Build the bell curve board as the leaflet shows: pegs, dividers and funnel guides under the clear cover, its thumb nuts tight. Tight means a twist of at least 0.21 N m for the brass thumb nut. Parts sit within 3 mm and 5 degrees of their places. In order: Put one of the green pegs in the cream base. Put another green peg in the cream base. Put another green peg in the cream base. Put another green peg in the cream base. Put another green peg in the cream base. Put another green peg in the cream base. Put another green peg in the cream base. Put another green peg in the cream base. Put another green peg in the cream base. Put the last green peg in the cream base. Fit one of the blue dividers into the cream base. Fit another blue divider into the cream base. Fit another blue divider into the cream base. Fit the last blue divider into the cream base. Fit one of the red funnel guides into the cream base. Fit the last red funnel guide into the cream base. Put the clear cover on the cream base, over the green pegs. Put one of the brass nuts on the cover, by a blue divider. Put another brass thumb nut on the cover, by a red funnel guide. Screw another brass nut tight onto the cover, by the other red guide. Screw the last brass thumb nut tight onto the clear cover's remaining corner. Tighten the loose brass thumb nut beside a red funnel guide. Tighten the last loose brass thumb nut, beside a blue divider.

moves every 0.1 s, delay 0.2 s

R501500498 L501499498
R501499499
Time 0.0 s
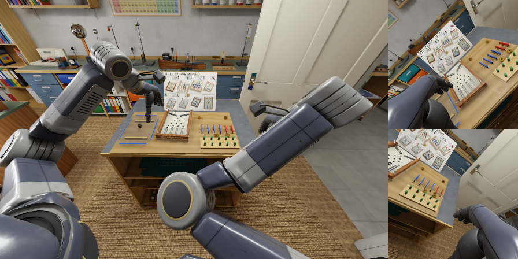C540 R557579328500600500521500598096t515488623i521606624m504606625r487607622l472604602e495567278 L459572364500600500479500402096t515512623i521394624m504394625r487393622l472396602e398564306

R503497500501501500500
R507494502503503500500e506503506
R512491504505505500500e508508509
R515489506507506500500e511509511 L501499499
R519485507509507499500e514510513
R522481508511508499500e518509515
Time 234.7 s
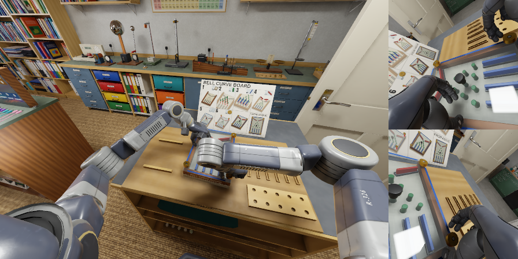C540 R533621323500600500590500543037t515522624i524572625m506574625r490541565l479539559e584562298 L506621367499600500403499476030t515474624i523430625m506429625r490459565l479461558e424592316

R501500499499454500500
R501500500500453500500
R500500500500453500500
R500499500500453501500
R500499500500452501500e538493458
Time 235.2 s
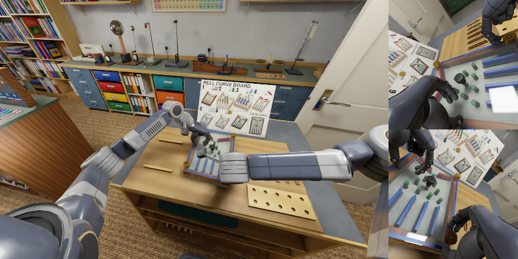C540 R533621323500600499534500594037t515521624i524573625m506573625r490541566l479539560e601549286 L505621367499600500403499476030t515474624i523430625m506429625r490459565l479461558e424592316

R500499500501455501500
R500500500500462501500
R500500501500467501500e509489481
R499499502500473501500e508497487
R500499502501485501500
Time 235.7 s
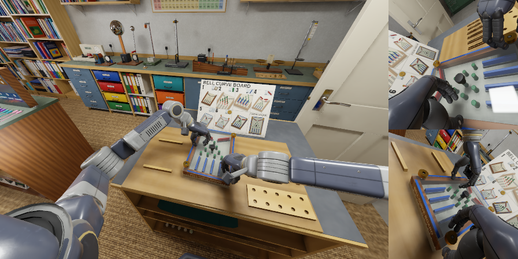C540 R533621323501600499456501590038t515520624i524573625m506573625r490541566l479539560e614544269 L505621367499600500403499476030t515475624i523431625m506429625r490459565l479461558e424592316

hold
R500500500500500500500
R499500500
Rt500504501i500496500m500495500
R499500501500502500500
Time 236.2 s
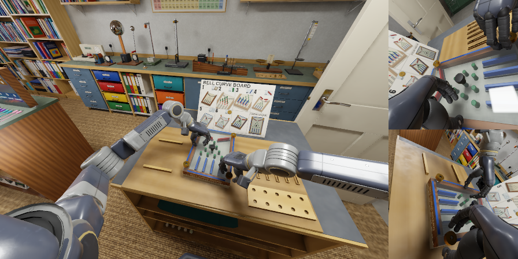C540 R533621323500600500440500580038t515520624i524573625m506573625r490541566l479539560e615545267 L505621367499600500403499476030t515475624i523431625m506429625r490459565l479461558e424592316

R499501501500503500500t500504500i500496500m500495500
R499501500500503500500t500505500i500496500m500495500
R500500499499504500500t500505500i500496500m500495500
R500500500500504500500i500496500m500495500
R499500500500503500500t500499500i500496500m500494500
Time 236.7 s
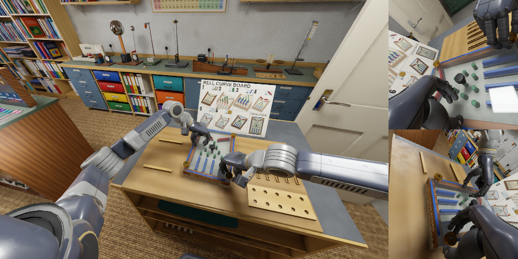C540 R533621323500600500443500582026t515526625i524567625m506566626r490541566l479539560e615546268 L505621367499600500403499476030t515475624i523431625m506429625r490459565l479461558e424592316

R499500500500503499500i500496500m500499499
R499500500500504499500i500495500m500500499
R499500500500504500500t500505499i500499500m500497499l500500499
R500500499500506500500t501517496i499495498m500491497r500500498l500500498
R500500499500515500500t502525493i498492497m499487496r500500497l501500497
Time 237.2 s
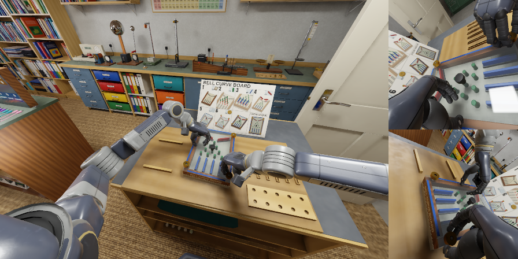C540 R533621323500600500449500586023t515525625i524562626m506564625r490541566l479539560e615546269 L506621367499600500403499476030t515475624i523431625m506429625r490459565l479461558e424592316

R500500500500524500500t503522493i498491497m499488495e492505514
R500500500500528500500i498491497m499487495r500500497l501501497
R500500501500529500500t504521493i499491497m500485494r500500497
R501500501500528500500t505523492i499490497m499483493l500500498e481503523
R502500500500528499500t507527490i498490496m499481491r500500497l500500498
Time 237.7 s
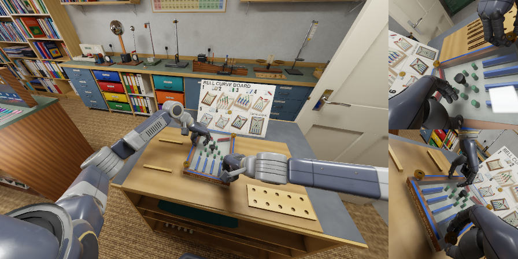C540 R533621323500600500483500599018t513529624i523561625m506564626r490540562l479540556e610550277 L506621367500600500403499476030t515474624i523430625m506429625r490459565l479461558e424592316

R502500500500529499500t509529489m498480490l500500498
R501500500499526500500r499500497l500501498
R501500500499515500500t512528489l500501498e486500512
R502500499t515528490r500501498
hold
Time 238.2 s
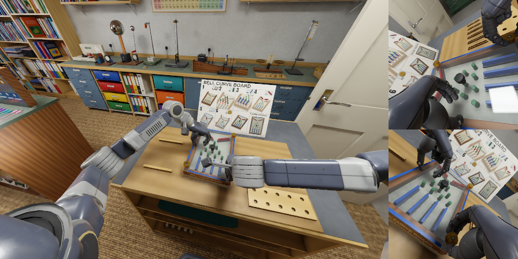C540 R532621323499600500530500595016t507530623i524559624m505564626r490540558l479540553e601551287 L506621367500600500403499476030t515474624i523430625m506429625r490459565l479461558e424592316

Rt517528489l500501499
R500500500500500500500t518528489i497491497r500501499 L500500500500500500500
hold
Lt500502500
Ri498490496m500482491r499501499 L500500498i500499500
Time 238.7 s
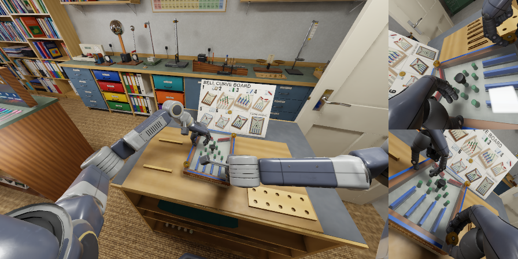C540 R532621323500600500531500595017t511529624i524559624m505563626r490542556l478542551e600551287 L506621367500600499403500476033t515477624i523429625m506428625r490459565l479461558e424592316

hold
R500499499500500500500 L499499499
hold
hold
hold
